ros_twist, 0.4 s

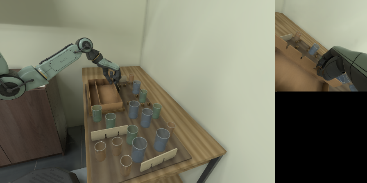R 517 -281 951, 4 -9 -99, 62 -78 10, 0, tips 20 47 148, 31 65 150, 8 65 149, -13 52 68. Base. Camera -159 -619 1331, 84 21 -50, 30 -95 10

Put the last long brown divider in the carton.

twist: {linear: {x: -0.042, y: 0.054, z: -0.015}, angular: {x: -0.02, y: 0.01, z: 0.00}}
gripper: {position: 0.000}
thumb: {thumb_x: 0.000, thumb_y: 0.000, thumb_z: 0.000}
index: {index_x: 0.000, index_y: 0.000, index_z: 0.000}
middle: {middle_x: 0.001, middle_y: 0.003, middle_z: 0.000}
ring: {ring_x: 0.000, ring_y: 0.000, ring_z: 0.000}
cmd_vel: {linear: {x: 0.000, y: 0.000}, angular: {z: 0.000}}
